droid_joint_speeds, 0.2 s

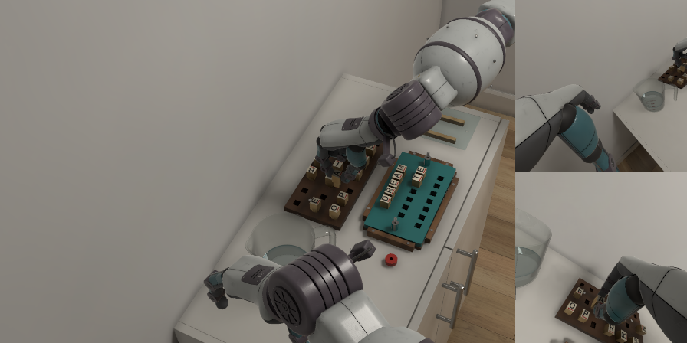R joints 127 21 -88 111 51 -84 81, 721 139 100, 8 2 -100, 98 19 8, 3, tips 21 42 153, 24 75 155, 9 55 85. L joints 90 109 -30 115 101 -71 16, 537 570 308, 0 1 -100, -100 0 0, 119, tips 22 14 152, 30 -130 154, 6 -130 154. Torso joints 278. Camera 138 923 1242, 48 -45 -75, -76 -64 -9

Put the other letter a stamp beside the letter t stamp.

[0.00, 0.38, 0.02, 0.65, 0.00, -0.18, 0.24, 1.00, 0.000, 0.000, 0.000, 0.000, 0.000, 0.000, -0.001, 0.000, -0.013, 0.00, 0.00, 0.02, 0.01, 0.00, -0.01, 0.01, 0.00, 0.000, 0.000, 0.000, 0.000, 0.000, 0.000, 0.000, 0.000, 0.000, -0.003]
